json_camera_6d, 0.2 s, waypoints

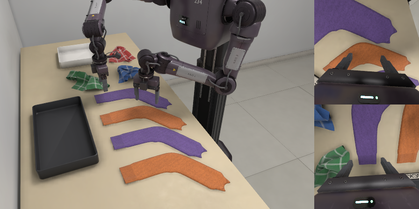R -267 -101 1345, 0 80 60, 37 55 -75, 86. L -48 -26 1267, 0 80 60, 95 19 -25, 86. Base. Camera 803, 0 -80 -60
{"right": {"position": [-0.267, -0.101, 1.345], "rotation": [0.929, -0.223, 0.294, 0.369, 0.555, -0.746], "gripper": 0.086}, "left": {"position": [-0.048, -0.026, 1.267], "rotation": [0.313, -0.566, 0.762, 0.950, 0.185, -0.252], "gripper": 0.086}, "base": [0.000, 0.000, 0.000]}

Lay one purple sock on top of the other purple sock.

{"right": {"position": [-0.267, -0.095, 1.349], "rotation": [0.930, -0.224, 0.293, 0.369, 0.555, -0.746], "gripper": 0.080}, "left": {"position": [-0.042, -0.022, 1.277], "rotation": [0.178, -0.587, 0.790, 0.984, 0.103, -0.145], "gripper": 0.080}, "base": [0.000, 0.000, 0.000]}
